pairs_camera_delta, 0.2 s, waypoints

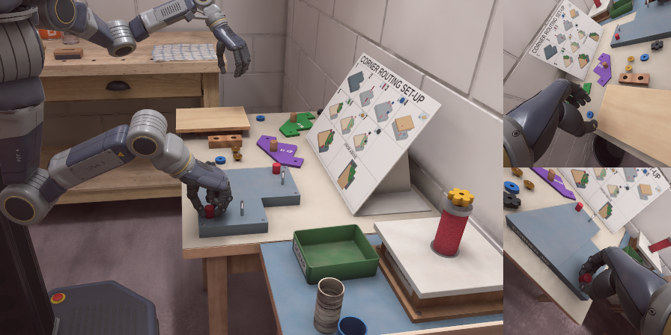R -91 92 909, -1 87 49, 91 -19 36, 10, tips 13 31 124, 26 55 125, 6 58 125, -10 43 56, -22 42 51. L -68 -306 1344, -2 87 49, -81 -30 51, 40, tips 15 -19 124, 21 -75 125, 4 -75 125, -12 -75 122, -28 -77 109. Base. Camera 572, 2 -87 -49

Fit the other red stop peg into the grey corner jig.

R: position x=+0 y=+7 z=+4 rotation rx=+0.0 ry=-0.8 rz=+0.5 grip=-10 thumb thumb_x=+4 thumb_y=+27 thumb_z=-11 index index_x=-4 index_y=-12 index_z=-5 middle middle_x=+0 middle_y=-13 middle_z=-6 ring ring_x=+0 ring_y=+0 ring_z=+0 little little_x=+1 little_y=-1 little_z=+1 | L: position x=+1 y=+0 z=+0 rotation rx=+0.0 ry=+0.0 rz=+0.1 grip=+1 thumb thumb_x=+0 thumb_y=+0 thumb_z=+0 index index_x=+0 index_y=+0 index_z=+1 middle middle_x=+0 middle_y=+0 middle_z=+0 ring ring_x=+0 ring_y=+0 ring_z=+0 little little_x=+0 little_y=+0 little_z=+0 | base forward=+0 left=+0 turn_left=+0.0
